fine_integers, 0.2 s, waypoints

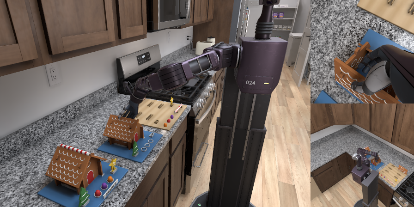R 194 -617 1051, 65 -52 -56, -68 -7 -72, 28, tips 12 19 105, 18 60 105, 3 59 105, -11 60 102, -23 62 92. Base. Camera 1054 -219 1544, -88 -23 -41, -24 97 -1
19384,-61679,105117,-16946,20024,-13677,2837,1246,1865,10454,1781,5988,10542,301,5937,10529,-1095,6032,10229,-2313,6173,9162,0,0,0

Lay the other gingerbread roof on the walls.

17784,-60802,106907,-16948,20009,-13677,2838,1240,1824,10464,1787,5995,10541,303,5956,10535,-1092,6042,10225,-2362,6163,9155,7,-3,-2
